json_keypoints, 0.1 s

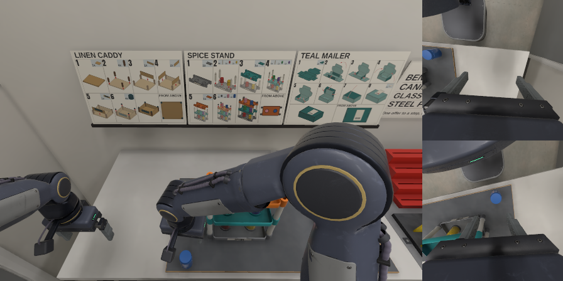R 306 72 185, 6 -2 -100, 13 99 -1, 62. L 299 349 217, 0 0 -100, 0 100 0, 110. Base. Head 0 41. Camera 56 2 788, 75 0 -66, 0 -100 0
{"right": {"points": [299.0, 74.5, 304.5, 300.7, 31.4, 185.2, 311.6, 112.9, 184.3]}, "left": {"points": [298.7, 348.7, 337.1, 298.5, 413.7, 217.1, 298.5, 283.7, 217.1]}, "base": [0.0, 0.0, 0.000], "head": [0.001, 0.716]}

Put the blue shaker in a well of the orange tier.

{"right": {"points": [294.0, 82.1, 256.1, 294.5, 40.4, 136.4, 299.2, 122.4, 136.0]}, "left": {"points": [298.8, 348.7, 337.1, 298.5, 413.7, 217.1, 298.5, 283.7, 217.0]}, "head": [-0.002, 0.717]}
